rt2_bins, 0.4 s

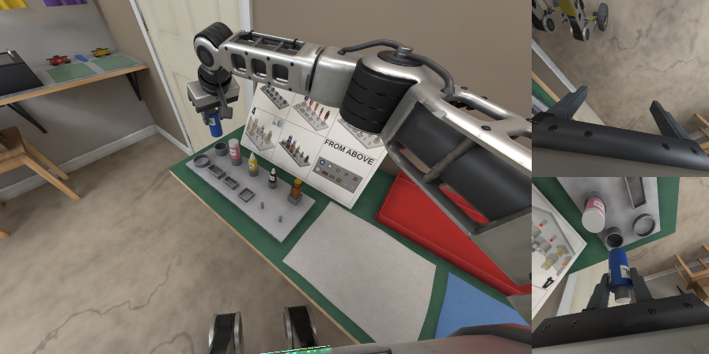R 604 103 142, 39 26 -88, -54 84 1, 35. L 273 419 205, 0 0 -100, 0 100 0, 110. Base. Head -5 48. Camera 119 -7 413, 67 -6 -74, -9 -100 0

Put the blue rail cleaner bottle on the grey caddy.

0 128 129 102 128 128 128 185 128 128 128 128 128 128 0 128 128 128 128 128
